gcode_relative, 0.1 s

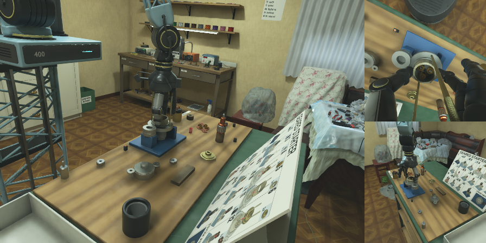R 550 118 118, 0 1 -100, -27 96 1, 52, tips 0 -40 176, 30 95 176, 0 36 177, -30 95 176. Base. Camera 913 -564 426, -35 86 -38, 91 41 10

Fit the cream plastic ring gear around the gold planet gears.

G91 G1 X0.0 Y0.0 Z0.0 A0.0 B0.0 C0.0 S38.1
M100 (thumb) 0.0 -5.0 1.0
M100 (middle) 0.0 8.0 1.0
